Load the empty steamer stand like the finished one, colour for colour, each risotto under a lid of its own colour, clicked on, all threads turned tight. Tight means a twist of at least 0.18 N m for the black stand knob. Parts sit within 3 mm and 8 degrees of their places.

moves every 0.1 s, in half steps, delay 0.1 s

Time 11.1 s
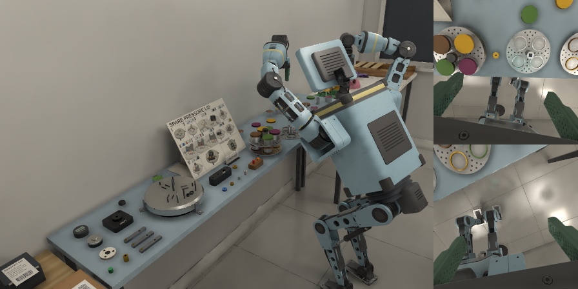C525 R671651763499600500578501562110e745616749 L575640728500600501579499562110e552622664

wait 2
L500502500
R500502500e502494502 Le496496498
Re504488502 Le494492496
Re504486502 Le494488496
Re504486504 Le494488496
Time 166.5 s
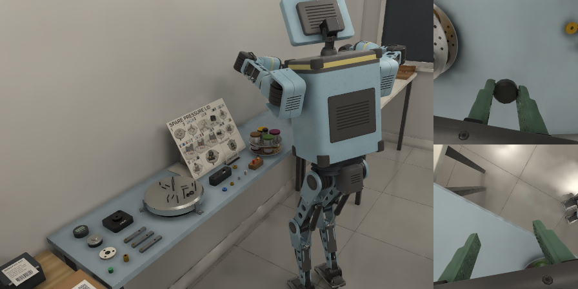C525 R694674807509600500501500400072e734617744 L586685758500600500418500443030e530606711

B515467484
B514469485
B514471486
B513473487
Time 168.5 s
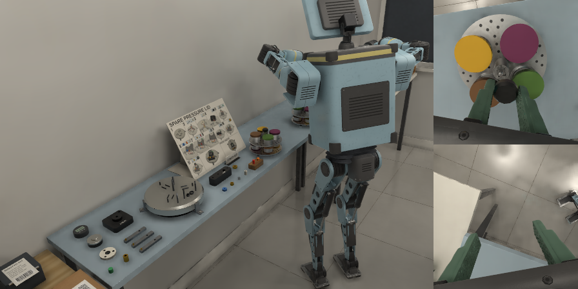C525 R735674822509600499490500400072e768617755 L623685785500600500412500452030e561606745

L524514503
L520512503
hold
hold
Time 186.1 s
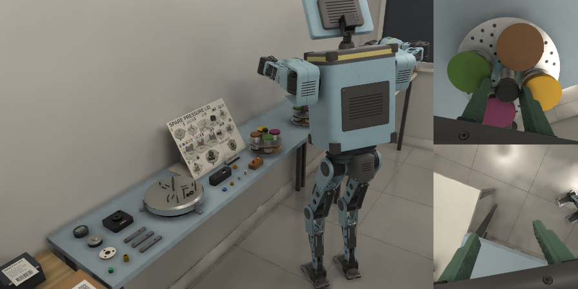C525 R735674822509600499490500401072e768617755 L625694784500600500590500544039e560620746

L500500500502388500500
L500500500502388500500
L500500500500388500500e502490502
L500500500500388500500
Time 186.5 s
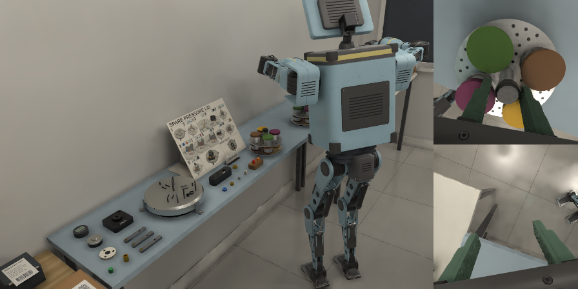C525 R735674822509600499490500401072e768617755 L625694784500600500538500593039e560620746

L500498500502388502500
L500498500502390500500
L500500500502398500500
L500500500500420500485
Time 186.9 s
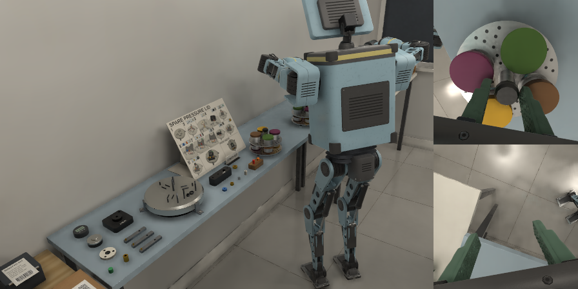C525 R735674822509600499490500401072e768617755 L625693784500600500457500590039e561618746

L502500500500486500500
L502500500498550500500
L502500498498590500500
L502500498500608500492e500500500
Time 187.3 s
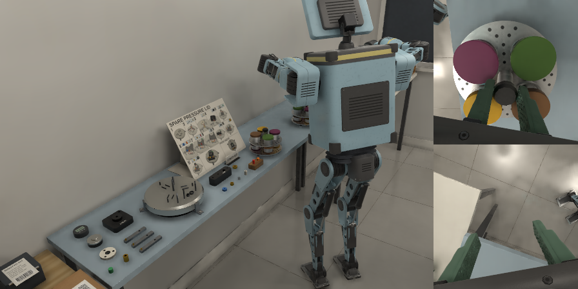C525 R735674822509600499490500400072e768617755 L625694784500600500451500587031e561619746

L502500498498614498500
L504500496498614498500
L504500496498614500500
L504500494496614500500
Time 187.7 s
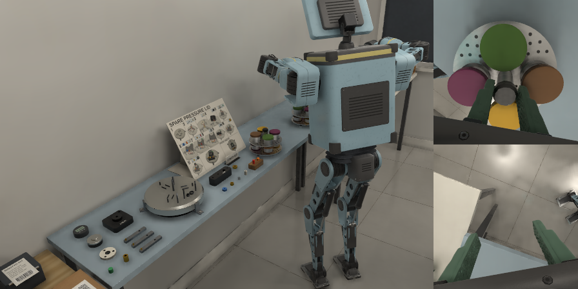C525 R735674822509600499490500401072e768617755 L625694785500600501521499598031e560619746

L504500494496614500500
L502500492496614500500
L502500492496614500500e502500500
L501500490496616500500
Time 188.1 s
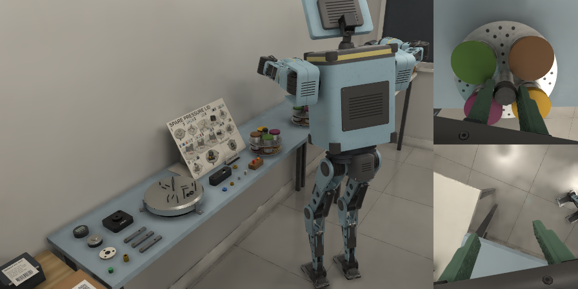C525 R735674822509600499490500401072e768617755 L625694785500600501586499550031e560621746

L500500490496616502500
L500500490496612502500
L498502492496602502500
L498502492496586502500
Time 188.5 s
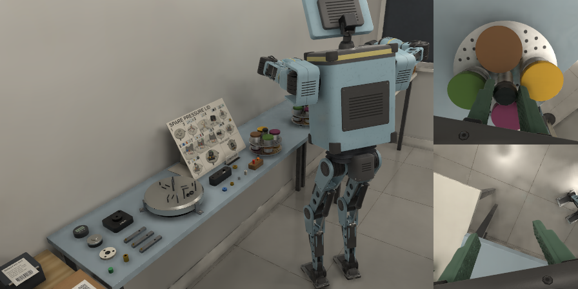C525 R735674822509600499490500401072e768617755 L626694785501600501592500460031e560622746

L496500492498552502500
hold
hold
hold
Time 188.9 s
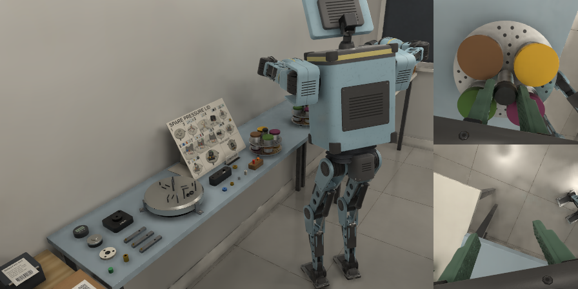C525 R735674822509600499490500400072e768617755 L626694785501600501575500434031e560622746

L500500498500500500500
hold
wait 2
L500500500
hold
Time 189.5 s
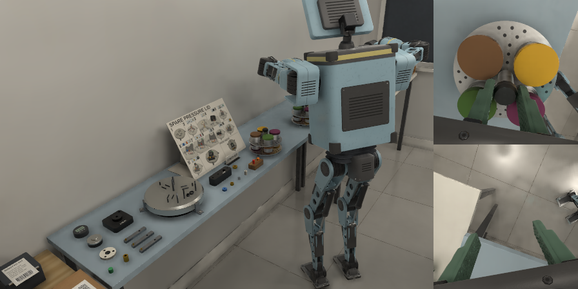C525 R735674822509600499490500400072e768617755 L626694785501600501575500434031e560622746

hold
hold
L498500496498468502510
L496500492498432502509
L496500492500408502500
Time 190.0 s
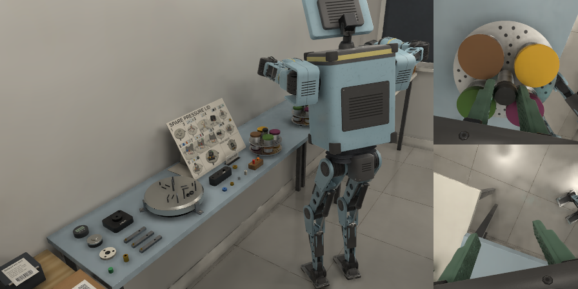C525 R735674822509600499490500401072e768617755 L626694785501600501581500441031e560622746

L496500498500398502500
L498500500500392500500
L500500500500392500500
L500500500502392500500e502490500
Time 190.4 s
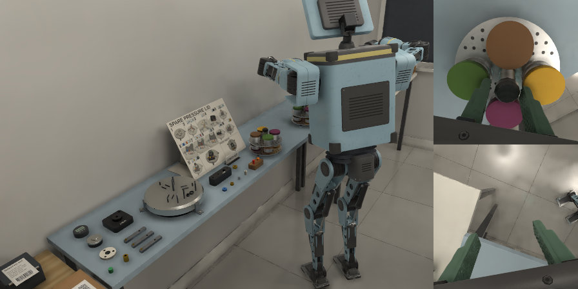C525 R735674822509600499490500401072e768617755 L625694784500600500599500510040e560622746

L500500500502392500500
L500498500502392500500
L500502500500392500500
L500500500500392500500
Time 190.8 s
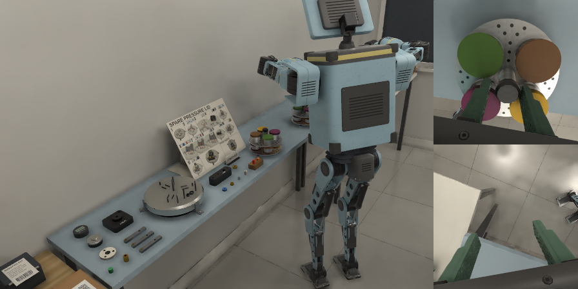C525 R735674822509600499490500401072e768617755 L625694784500600500562500579040e560621746

L500500500500394500500
L500500500502404500500
L500500500502424500484e502490502
L500500500500482500500
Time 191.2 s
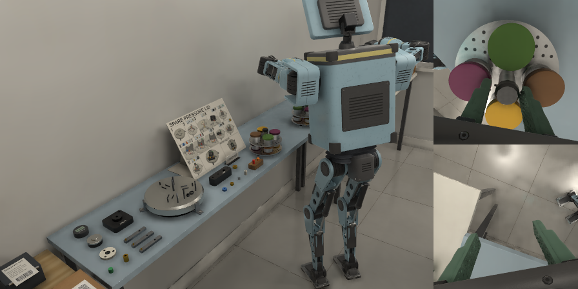C525 R735674822509600499490500400072e768617755 L625694784500600500489500599040e560621746

L502498500498542500500
L502498496498578500500
L502498496498594500500
L502498496498600500492
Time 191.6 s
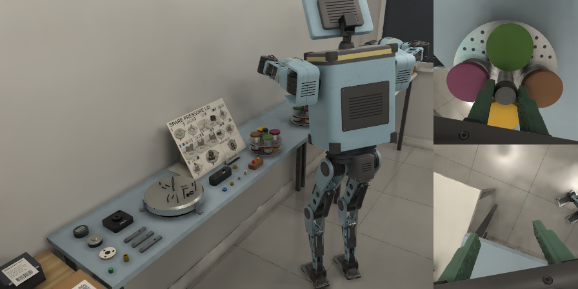C525 R735674822509600499490500400072e768617755 L625694785500600501505499600030e560620746

L502498494498600500500
L502498494498590500500
L502498494498576500500
L502498494498546500500
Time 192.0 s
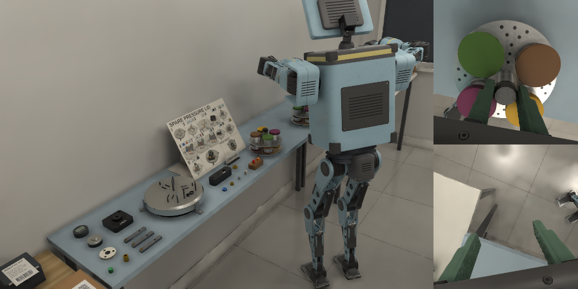C525 R735674822509600499490500401072e768617755 L625694785500600501568499574030e560621746

hold
L502498492498506500500
hold
hold
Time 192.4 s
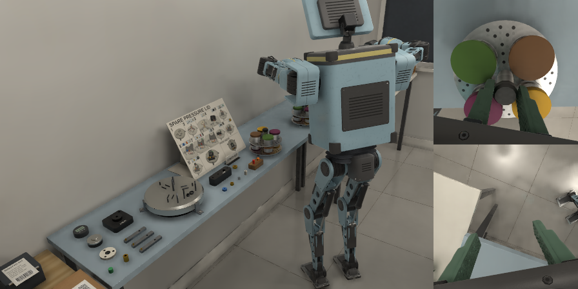C525 R735674822509600499490500401072e768617755 L625694785500600501581499559030e560622746

L502498492498518500500
L502498492498532500500
L500498492498524500500
hold
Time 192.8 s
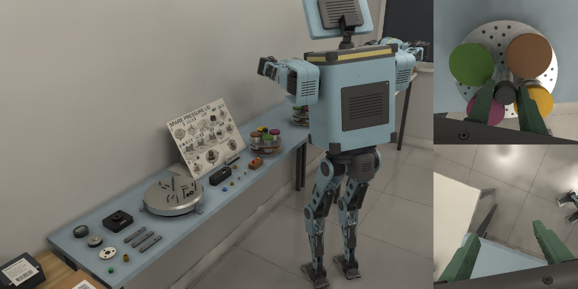C525 R735674822509600499490500401072e768617755 L625694785500600501587499549030e560622746

hold
L500498492496544500500
L500500492496580500500
L500498492498562500500
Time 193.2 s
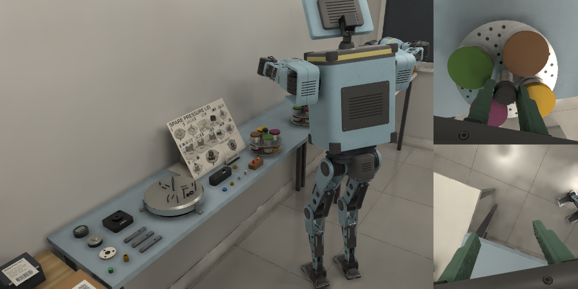C525 R735674822509600499490500401072e768617755 L625694785500600501593499536030e560622746

L500498492498524502500
hold
hold
L500500492498546500500e502494500
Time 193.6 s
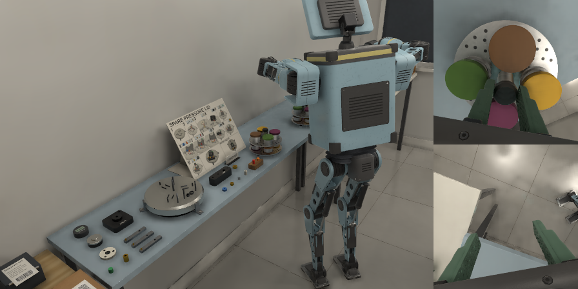C525 R735674822509600499490500400072e768617755 L625694785500600501599499510030e560622746

L500500492496582500500
L498500492498562502500
L498498492498524502500
hold
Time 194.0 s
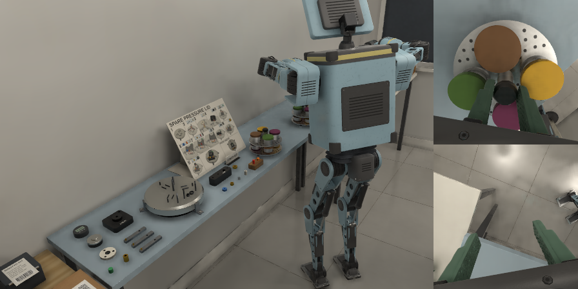C525 R735674822509600499490500401072e768617755 L626694785501600501596500473030e560622746

hold
L498498492498534502500
L498500492498562502500
L498500492498548502500
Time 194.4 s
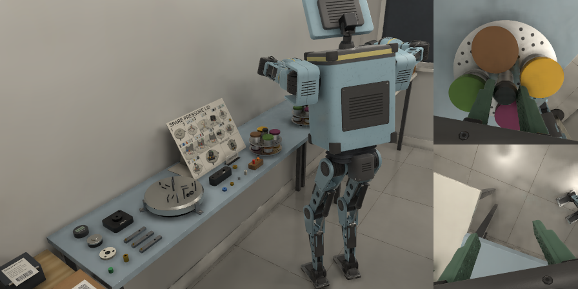C525 R735674822509600499490500400072e768617755 L626694785501600501593500463030e560622746

hold
hold
hold
L496498492498516502500
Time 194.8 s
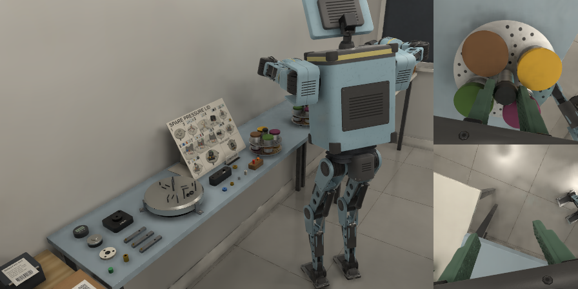C525 R735674822509600499490500401072e768617755 L626694785501600501584500446030e560622746

L496498492498526502500
L496498494498522502500
hold
hold
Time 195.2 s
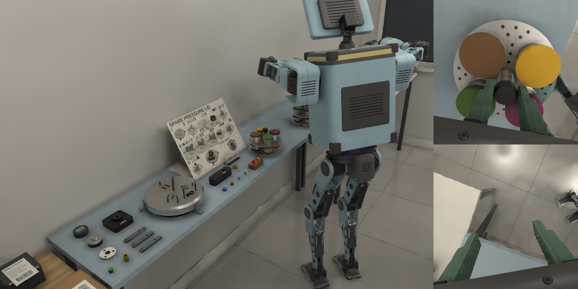C525 R735674822509600499490500401072e768617755 L626694785500600501578500437030e560622746

L500500498500500500500
hold
hold
hold
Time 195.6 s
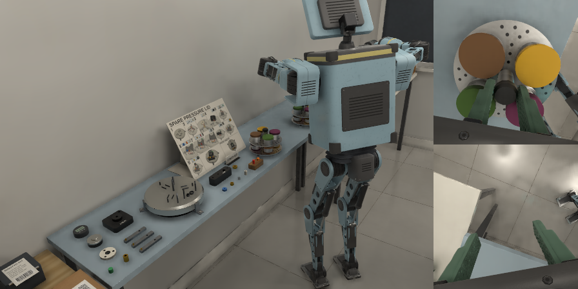C525 R735674822509600499490500401072e768617755 L626694785501600501577500437030e560622746

L500500500
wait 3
L500500500500500500516
L498500498
L496498496498502500500
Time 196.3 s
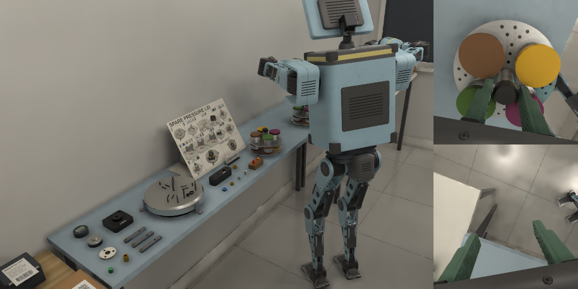C525 R735674822509600499490500400072e768617755 L626694785501600501577500437042e560622746

L496498496498504500500
hold
hold
L500496500
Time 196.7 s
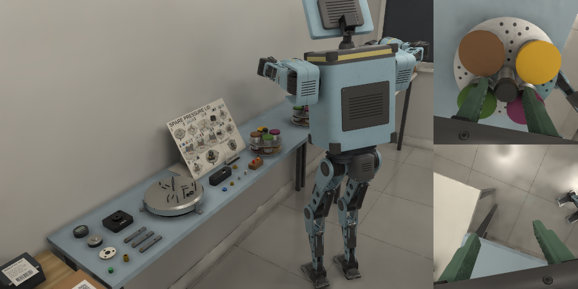C525 R735674822509600499490500400072e768617755 L625694784501600500576500435046e560622746

L500482500
L496462498
L490440491
L479426483
